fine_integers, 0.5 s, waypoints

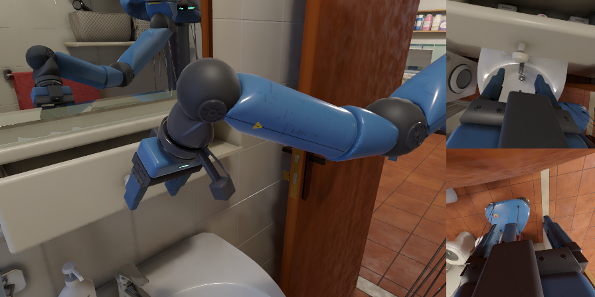R 346 -216 1011, 0 0 -100, 0 -100 0, 94. L 451 807 1207, 57 7 -82, 1 -100 -8, 66. Camera 68 1012 1450, 67 -65 -37, -69 -72 0
34550,-21578,101056,31411,10,49,9400,45054,80697,120700,-29177,220,-9195,6600

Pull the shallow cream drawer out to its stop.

34566,-21569,101072,31410,10,45,9400,49618,81865,120807,-29087,286,-9218,4800
